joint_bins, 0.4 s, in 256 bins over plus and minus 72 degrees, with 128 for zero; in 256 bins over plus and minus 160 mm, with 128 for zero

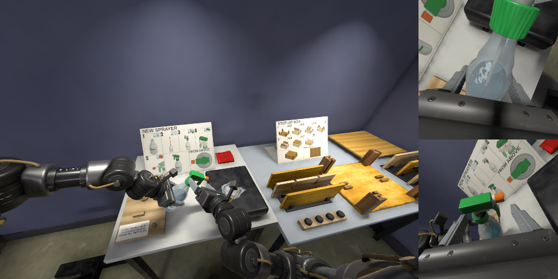R joints 14 14 -63 135 64 -53 -159, 488 -63 1025, 91 32 -26, 7 -73 -68, 88. L joints 86 25 -107 109 -41 -19 -96, 519 33 940, 26 -49 -84, -96 -21 -17, 75. Torso joints 793. Base. Camera 134 -18 1505, 79 -19 -58, -23 -97 0

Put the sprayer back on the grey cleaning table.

172 177 98 130 67 130 229 195 120 135 130 134 141 118 124 158 128 128 128 128
